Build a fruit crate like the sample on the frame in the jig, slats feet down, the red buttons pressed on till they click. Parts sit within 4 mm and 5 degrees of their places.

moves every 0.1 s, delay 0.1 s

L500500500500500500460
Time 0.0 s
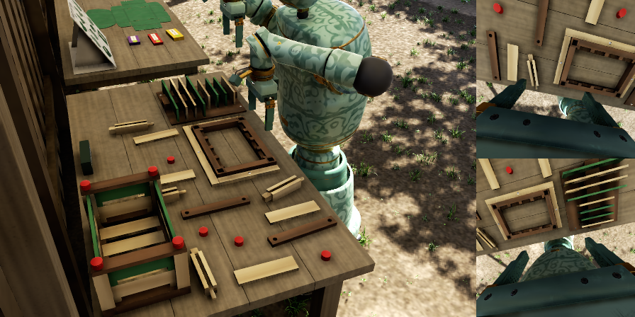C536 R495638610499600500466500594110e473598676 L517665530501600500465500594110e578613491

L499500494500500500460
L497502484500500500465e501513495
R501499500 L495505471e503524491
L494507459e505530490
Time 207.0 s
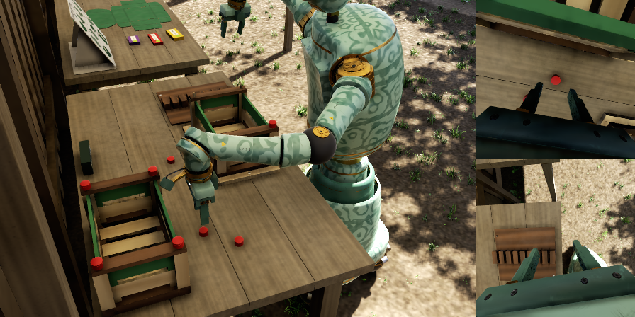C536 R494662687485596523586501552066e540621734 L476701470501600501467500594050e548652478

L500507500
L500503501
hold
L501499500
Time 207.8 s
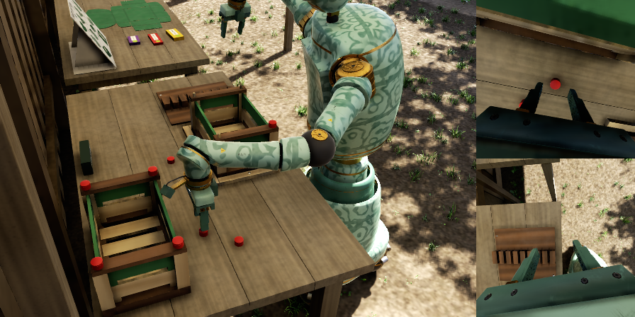C536 R494662687485596523586501552066e540621734 L476707470500600501466499594050e548654478

L502522501
L501519500
L501514501500500501500
L501508500
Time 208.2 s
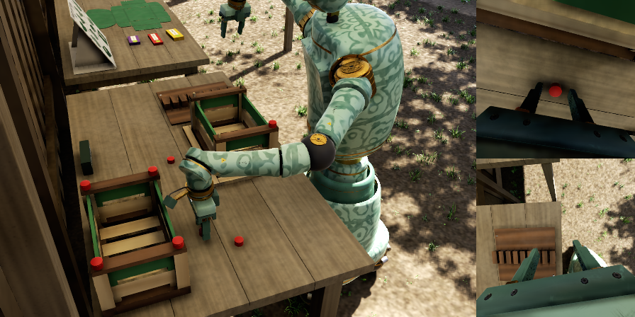C536 R494662687485596523586501552066e540621734 L477716471500600501466499594050e548657479

hold
L500500500
L500500501500500500460
L500500500500500500460
L501500500500500500460
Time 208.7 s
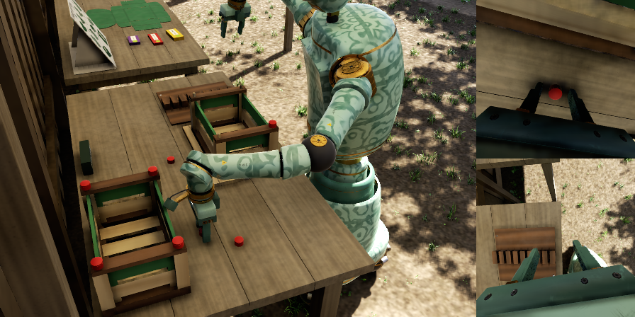C536 R494662687485596523586501552066e540621734 L477718471500600501466499594050e549658479

L501499500
hold
L500499500500500500474
hold
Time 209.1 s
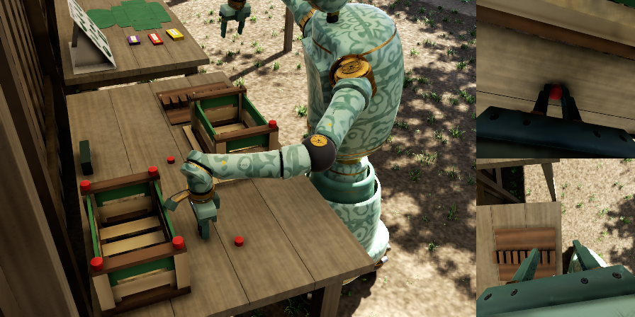C536 R494662687485596523586501552066e540621734 L477718471500600501466499594023e549658479

L500494500
L501484501
L502473507500497500500
L503465516500493500500
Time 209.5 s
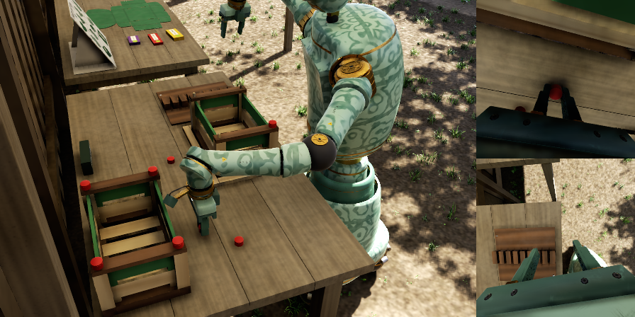C536 R494662687485596523586501552066e540621734 L477713471500600501465499594023e549657478

L504462525500489500500
L505462532500486499500
L506463536500484499500
L506465539500483500500
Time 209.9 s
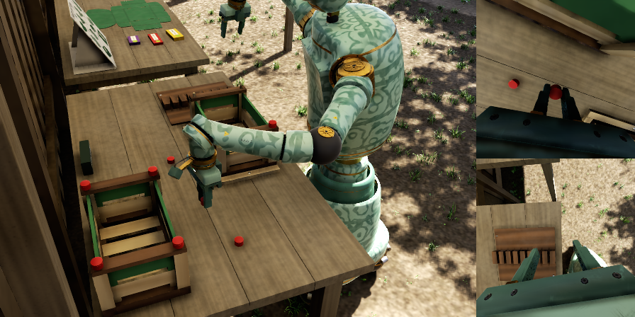C536 R494662687485596523586500552066e540621734 L479697483500600500449500586023e551651477

L506466541501483500500
L506467541501483499500
L506468543501483499500
L507469544501483500500
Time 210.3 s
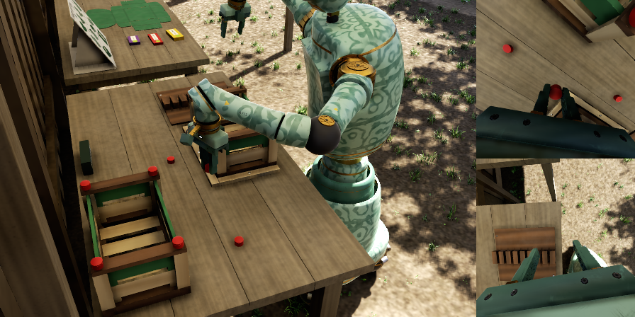C536 R494662687485596523586500552066e540621734 L481683500500600500429500571023e549644477

L507470545501483500500
L507472545501483499500
L507477544500485499500
L506484540500488500500
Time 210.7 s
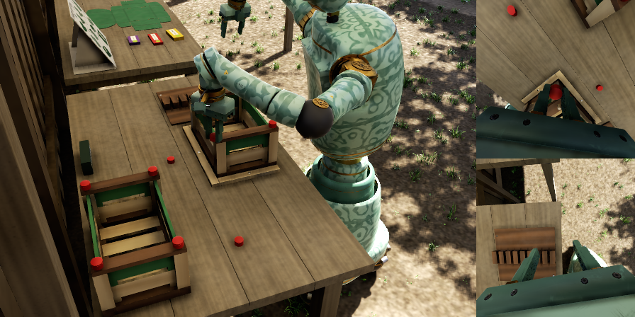C536 R494662687485596523586500552066e540621734 L485671519500600500414500551023e545634480

L504494530501492500500
L503506517501496500500
L502511507
L501509502
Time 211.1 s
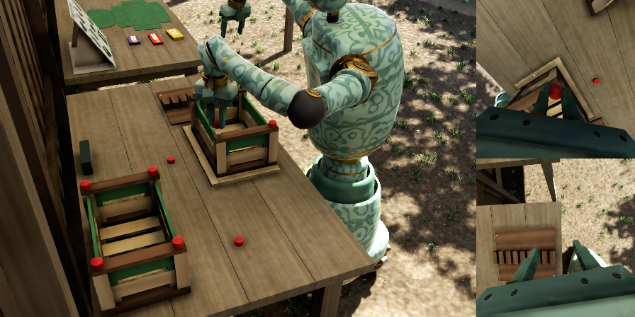C536 R494662687485596523586501552066e540621734 L486671529501600500409501542023e540630484

L501505500
hold
L500500500
hold
hold
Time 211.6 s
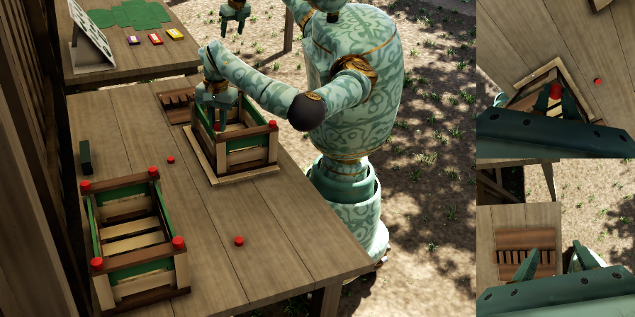C536 R494662687485596523586501552066e540621734 L486672530501600501409500542023e540631483

L502501502
L503504505
L503506506
L503506506
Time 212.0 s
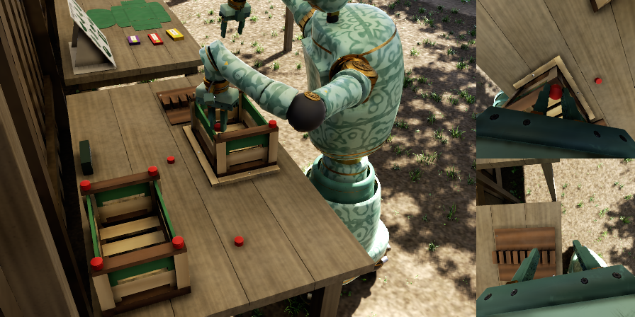C536 R494662687485596523586501552066e540621734 L487674531501600500409500542023e540632483

L502506504
L501505501
L501506500
L501508500
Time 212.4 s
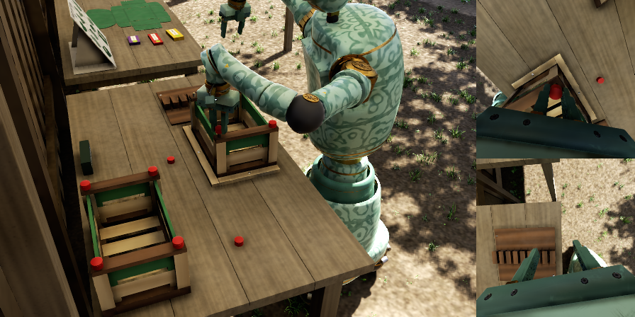C536 R494662687485596523586501552066e540621734 L487676532501600500409500542023e540633484

L501506500
L500502500
hold
hold
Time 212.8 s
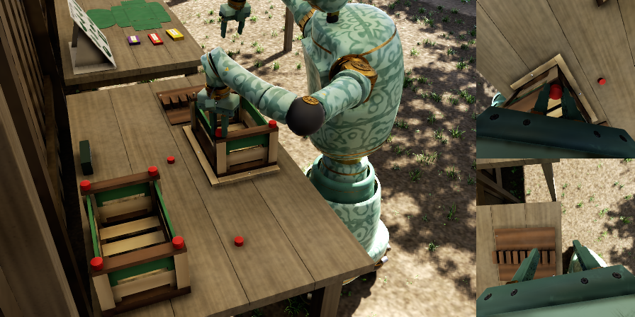C536 R494662687485596523586501552066e540621734 L487679532501600501409500542023e540634483

L501500500
L501502500
L501504500500500500511
L500503500
L500501500
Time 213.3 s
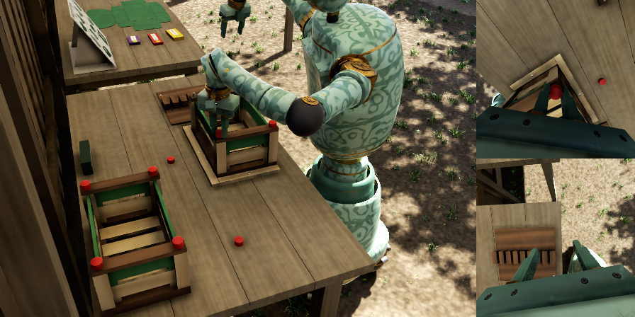C536 R494662687485596523586501552066e540621734 L488680532501600501409500542031e540635483

hold
L501498500
L501490500
L500483499
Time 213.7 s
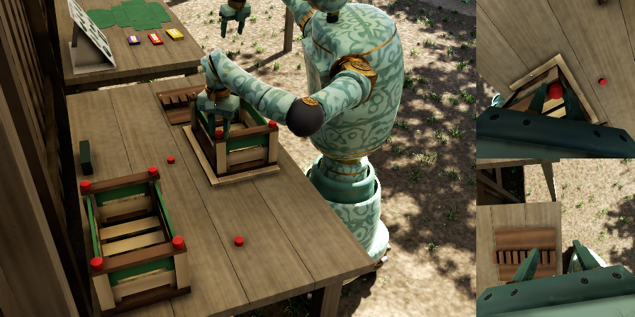C536 R494662687485596523586501552066e540621734 L488680532501600501409500542034e540635483

L500485500
L501492500
L500497500
hold
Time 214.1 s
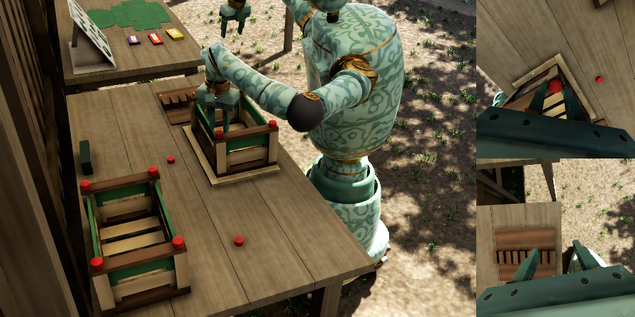C536 R494662687485596523586501552066e540621734 L488675532501600501409500542034e540632484

L501499500
L501499500500500500467
hold
hold
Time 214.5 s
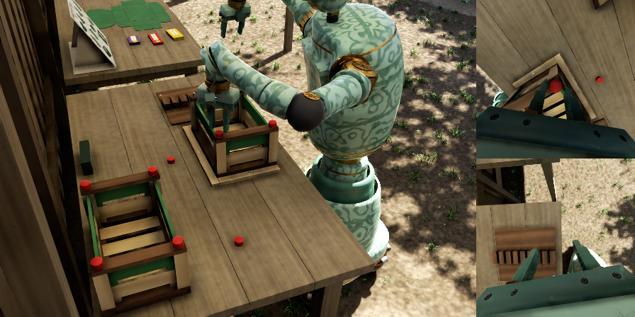C536 R494662687485596523586501552066e540621734 L487674532501600500409500542022e540632484

hold
L501500500
L501504500
L501507500
